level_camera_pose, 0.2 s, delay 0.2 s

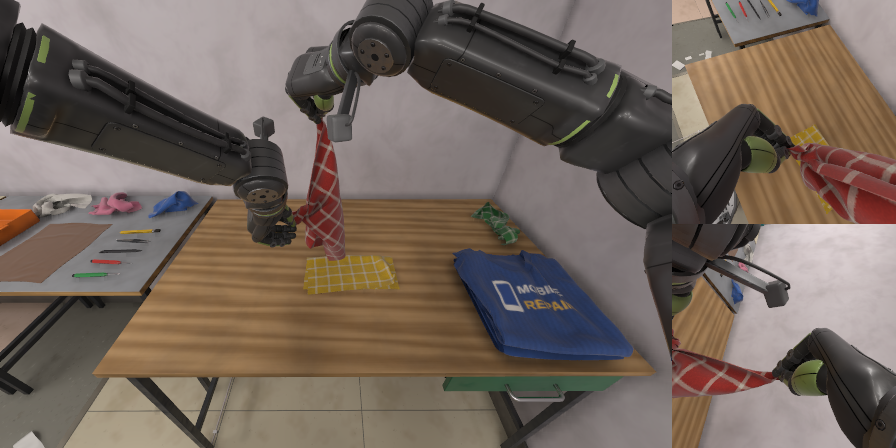R -30 114 485, 10 67 74, -93 -20 30, 0, tips 11 50 122, 22 49 125, 2 55 129, -12 47 122, -28 49 109. L -93 317 438, 50 70 51, 86 -46 -21, 0, tips 13 -48 122, 22 -49 125, 4 -48 126, -13 -47 122, -27 -49 109. Base. Head 0 36. Camera 1405, 0 59 81, 100 0 0
R492528371510567574407480530000t500500500i500500500m500500500r500500500l500500500 L477579360550570551586454479000t500500500i500500500m500500500r500500500l500500500 B500500500 E500500

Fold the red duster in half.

Rt509533479i496476487m503482490 L477579359t507469480i496522488m501513493 E500501
